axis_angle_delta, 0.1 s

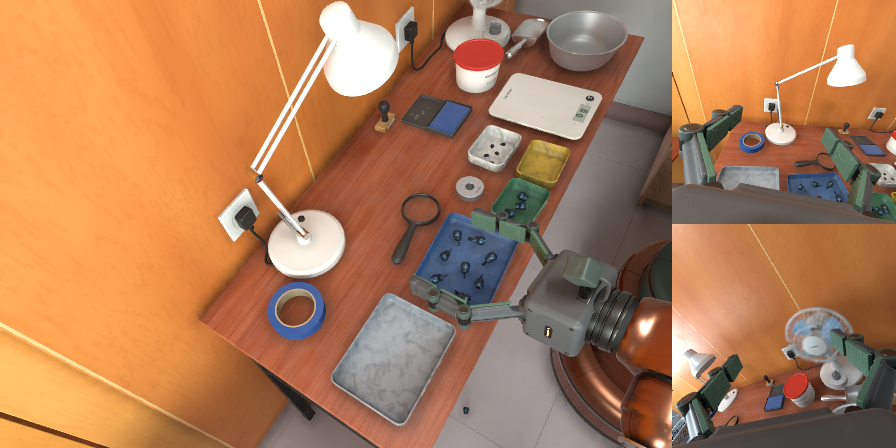R 506 -361 357, 96 26 -7, 22 -92 -31, 138. L 439 485 315, 98 -9 -19, -12 -98 -14, 127. Camera 308 780 837, 44 -40 -81, -81 -56 -16

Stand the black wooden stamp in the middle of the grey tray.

right position: 0.0 0.0 0.0; rotation: 0.40 0.32 0.86 0.1
left position: 4.6 -4.7 -2.1; rotation: -0.23 0.83 0.51 3.7; gripper: 12.3
